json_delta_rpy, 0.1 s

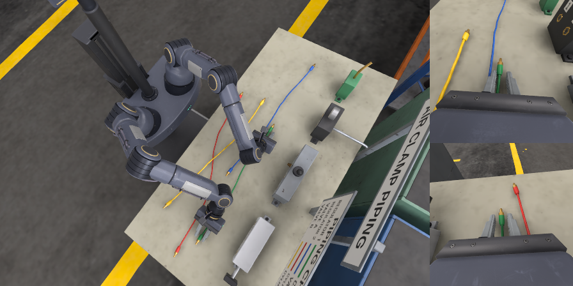R 605 -398 28, 1 -79 -61, -100 -1 0, 26. L 600 143 15, -1 78 -62, 100 2 0, 22. Base. Camera 712 -270 1062, -27 21 -94, 81 58 -10

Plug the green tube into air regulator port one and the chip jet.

{"right": {"position": {"x": 0.2, "y": -0.1, "z": -2.8}}, "left": {"position": {"x": -1.2, "y": 1.9, "z": -0.3}}}
